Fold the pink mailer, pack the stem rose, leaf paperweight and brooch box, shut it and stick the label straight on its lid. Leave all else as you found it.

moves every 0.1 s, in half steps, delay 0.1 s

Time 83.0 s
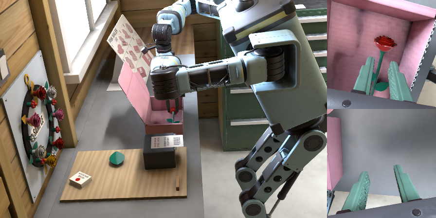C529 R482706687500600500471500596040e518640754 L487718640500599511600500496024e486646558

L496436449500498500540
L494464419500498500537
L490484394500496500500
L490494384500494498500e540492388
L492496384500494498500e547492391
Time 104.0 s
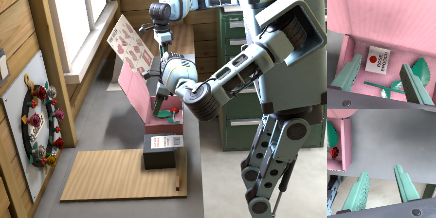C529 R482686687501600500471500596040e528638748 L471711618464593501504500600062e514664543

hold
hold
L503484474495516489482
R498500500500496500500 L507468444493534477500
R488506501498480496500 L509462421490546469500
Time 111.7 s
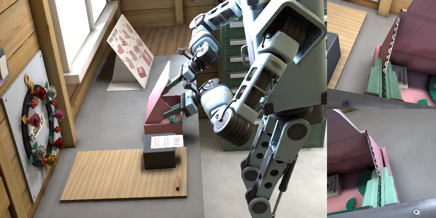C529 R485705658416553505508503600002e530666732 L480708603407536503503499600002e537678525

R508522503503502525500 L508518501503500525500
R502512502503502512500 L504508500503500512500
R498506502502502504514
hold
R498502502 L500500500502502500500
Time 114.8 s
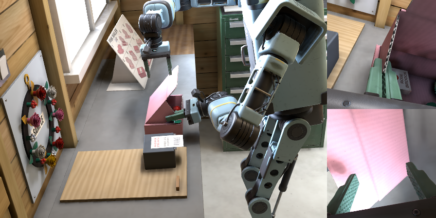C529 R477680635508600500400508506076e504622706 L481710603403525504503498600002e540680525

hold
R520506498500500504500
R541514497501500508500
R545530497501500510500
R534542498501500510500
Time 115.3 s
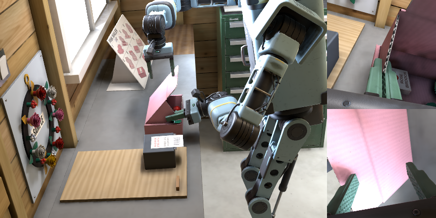C529 R482682635503600500400503506076e505623709 L481710603403525504504498600002e540680525

R520554500501500508500
R504556500501500508500
R490550501501500512500
R482540502500500514496
R481530504502500516500e500502500
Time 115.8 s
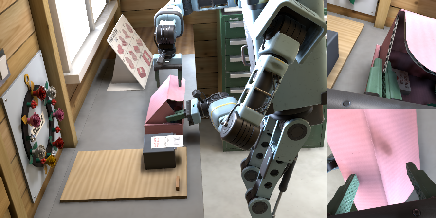C529 R485693635494600500400494506076e505628710 L481710603403525504504498600002e540680525

R486522502502500520484
R494514501502500520500
R498508502502500516474
R500504502501500510500
hold
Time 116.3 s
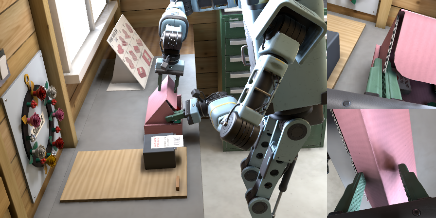C529 R483697635480598501402480506041e505628710 L481710603403525503503499600002e540680525

hold
L500498500502500500512
hold
hold
hold
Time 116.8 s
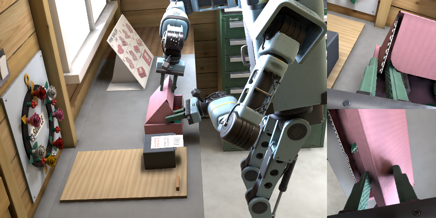C529 R483697635479598501402479506036e505628710 L481710603403525504503497600014e540680525

L506500499
L533492496e507500493
L562482489500500502516e518500484
L577470475498500502500e528498471
R500504500502500502495 L579462463492502501500e531490459
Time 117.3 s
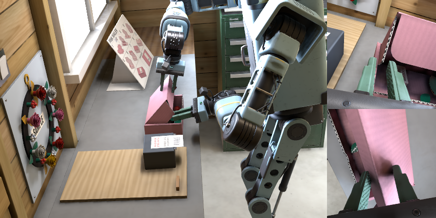C529 R483697635479598501402479506036e505628710 L493706600403525504503498600030e544680522

R508516501502500516500 L560466455476506501500
R516526500503500529500 L536476450460510501500
R518532500502500532500 L518486450445512502500
R514532500502500532500 L506490452437514503500e496462463
R512532501502500530500 L503494454433514502500e494460467
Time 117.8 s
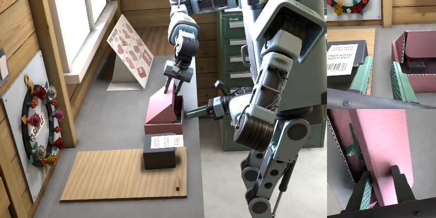C529 R487702635457590502410457505032e505631708 L502700587403526503513537592030e547672510

R510530501503500529500 L503494454431516502500e498460468
R506526501501500526500 L503496454433516502500e504460466
R506524501501500522500 L503502454433516502500e508462469
R502514500 L503502454433516502500e510462471
R500508502502500500524 L503506454433514502500e511464471
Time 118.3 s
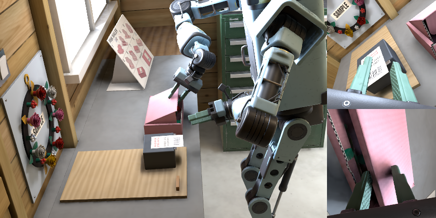C529 R489708635439579503421438505032e505637703 L504700575403526502523584550030e548661501

R506506501500500484500 L505508454435514502500e513468475
R512508501498500470500 L505512456439514503500e513470477
R514508500498500464500 L504526468452512500500
R516508500499500462520 L500532480470508500500
R524512499497500453500 L501524490486502500500
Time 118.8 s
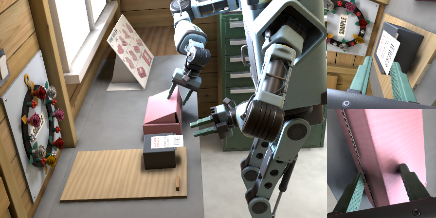C529 R492710635460592502409460505071e506636707 L505705565403525501525597502030e551655496

R528512499496500447510
R524516499497500453500e501504506 L500502500500500500500
R516520498498500466500
R508520499499500478500
R504520498500500486500
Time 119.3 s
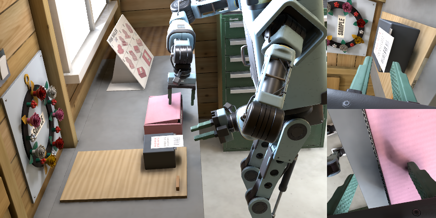C529 R497713635494600500400494506081e506638709 L505706565403525500525597500030e551656497

R502520500
R502518500
R502512500
R500502502500500500460
R495478505500500498460
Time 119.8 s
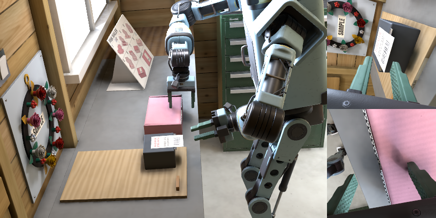C529 R497716635496600500400496506078e507639708 L505706565403525500525597500030e551656497

R484448514500500498460
R462428530500500498460
R442426545500500496473
R431430554
R429436556498500498500e508456537
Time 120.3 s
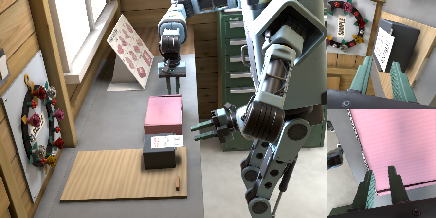C529 R486699644498600500400498506022e507630717 L505706565403525500525597500030e551656497

R436444551498500496500
R447452542
R469474524
hold
hold
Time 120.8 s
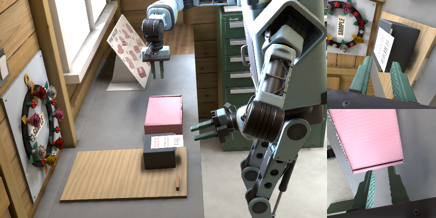C529 R475689653500600500400500506022e508624721 L505706565403525500525597500030e551656497

R500500500
L494502499500500500496
L472516499
L452530498
L450526500
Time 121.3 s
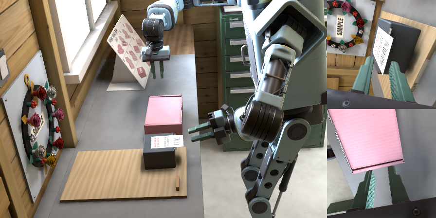C529 R475689653500600500400500506022e508624721 L499709564403525500525597500026e550656498

L460514499
L476504499
hold
hold
L502500500500500500474
hold
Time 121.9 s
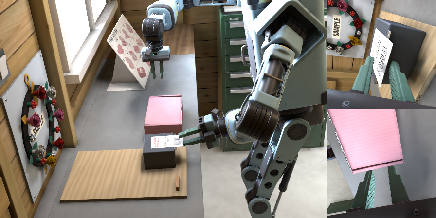C529 R475689653500600500400500506022e508624721 L494711564403525500525597500026e548656499

hold
hold
hold
hold
L502494500
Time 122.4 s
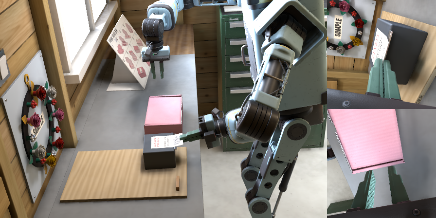C529 R475689653500600500400500506022e508624721 L494710564403524500524597500000e548656499

L502480500e497488494
L504462500e499480490
L508454501e504478486
L507444505500500502500e505480489
L506444515499500506500e498492498
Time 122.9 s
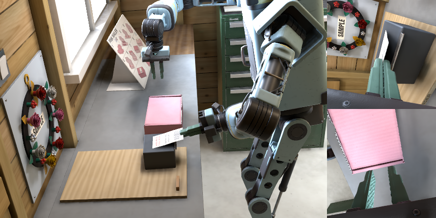C529 R475689653500600500400500506022e508624722 L495702564403525500525597500000e548652496

L499450544500500514500e477522523
L493462574501500524500e455554555
L489472595500502530500e442574580
L487478607500502530500
L487486611499502522500e465580594
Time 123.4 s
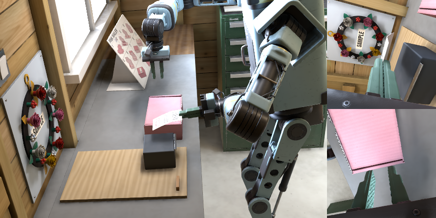C529 R475690653500600500400500506022e508624721 L493691582400506501506600500000e537665511

L487490613500502514500e487576591
L489500611500504504500e495568592
L489508609498504496500e487552595
L487518609500504484500e480538596
L485530605499504474500e483530595
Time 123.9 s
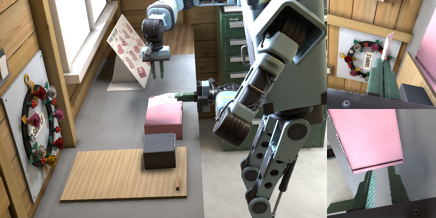C529 R475689653500600500400500506022e508624721 L490690612400500503500600500000e533681537

L488542597498504470500e490524587
L492546588500502470500e495520580
L494542564501502478500
L497538540499502488500
L500522516
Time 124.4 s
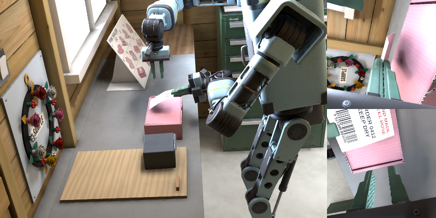C529 R475689653500600500400500506022e508624721 L487701634403523505523597499000e532686556

L502508504
hold
hold
R496524479 L504510498500500498500
R493550455 L508520497
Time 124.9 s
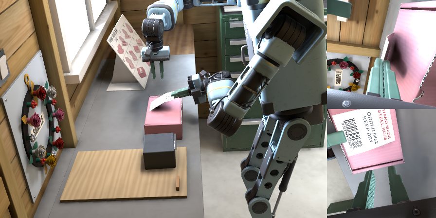C529 R474690652500600500400500506022e508625720 L487703636403524505524597499000e533687556

R491568439 L509526495
R489570438 L508526497
R492566451e493532441 L508526499
R494558465 L508524501
R496544483 L504514500
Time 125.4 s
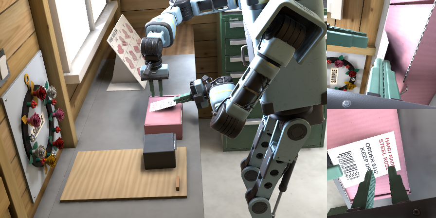C529 R472707638500600500400500506022e505634704 L490710635403525505525597499000e536689556

R500538496
R500530500
R500528500
R500518500
L500498500500500502511
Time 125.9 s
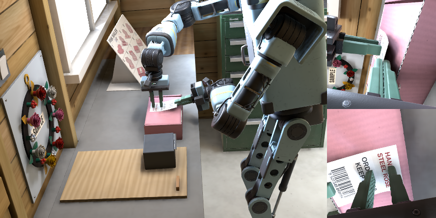C529 R472715637500600500400500506022e506638703 L490712635403526505525597499000e536689556

L500492500
L506490499
L534490498e506506501
R502508500500500498512 L557494493500500500529e514512498
R508492499 L546490471e513506475
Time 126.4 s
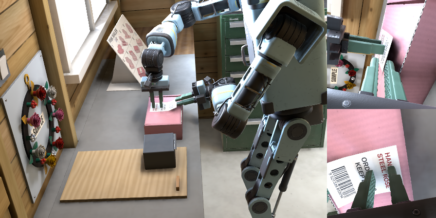C529 R472715637500600500400500506022e506638703 L495710635403525505525597499018e538690556

R516476500 L521486444e506494448
R532472498 L507482422e503482426
R551486498500500500500 L509480408e506474412
R553506498 L506478402e509468404
R538520499 L501480405e511462407
